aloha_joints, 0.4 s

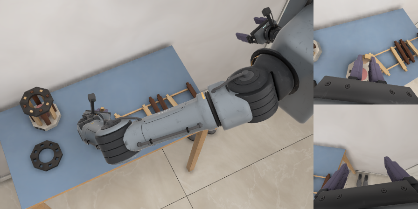R joints -49 -8 -1 129 9 -28 163, 317 -263 287, 77 -14 -62, -6 -99 15, 94. L joints 56 56 -114 68 -2 21 -119, 497 386 167, 39 -49 -78, -78 -63 0, 20. Torso joints 684. Base. Camera -79 687 1493, 30 -33 -90, -70 -71 2
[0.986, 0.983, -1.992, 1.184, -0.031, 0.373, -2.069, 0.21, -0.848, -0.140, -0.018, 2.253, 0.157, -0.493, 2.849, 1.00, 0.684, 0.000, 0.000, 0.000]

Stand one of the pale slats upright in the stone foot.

[0.959, 0.949, -1.984, 1.130, -0.016, 0.389, -2.063, 0.00, -0.848, -0.140, -0.018, 2.253, 0.157, -0.493, 2.849, 1.00, 0.684, 0.000, 0.000, 0.000]
